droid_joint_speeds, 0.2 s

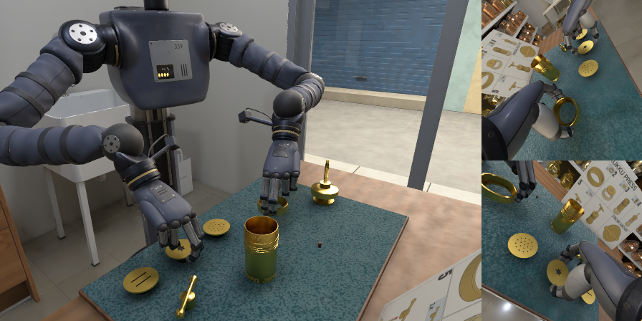R joints 39 50 -51 106 42 -61 30, 554 -216 835, 2 0 -100, 95 32 2, 52, tips 15 12 124, 23 80 126, 6 79 125, -10 42 59, -21 41 54. L joints 62 28 -73 92 59 -57 10, 563 12 859, 1 0 -100, -62 79 0, 61, tips 14 -9 124, 24 -85 125, 6 -85 125, -10 -42 57, -22 -41 51. Torso joints 679. Camera 1012 -408 1214, -74 55 -39, 60 80 -1

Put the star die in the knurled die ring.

[0.00, 0.00, 0.00, 0.00, 0.00, -0.01, 0.00, 0.61, 0.000, 0.000, 0.000, 0.000, 0.000, 0.000, 0.000, 0.000, 0.000, 0.000, 0.000, 0.000, 0.000, 0.000, 0.000, -0.24, 0.04, -0.05, 0.68, -0.80, -0.28, 1.11, 0.52, 0.000, 0.000, 0.000, 0.000, 0.000, 0.000, 0.000, 0.000, 0.000, -0.005, -0.005, -0.005, 0.000, 0.000, 0.000, -0.001]
